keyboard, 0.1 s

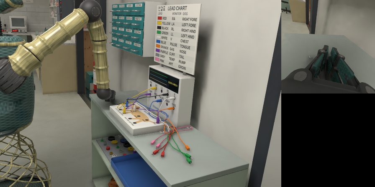R -174 533 1696, 13 36 92, 99 0 -14, 11. Base. Camera 1328, 1 29 96, 100 -4 0

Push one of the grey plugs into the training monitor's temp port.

> r18 s4 i1 e1 j1 x11
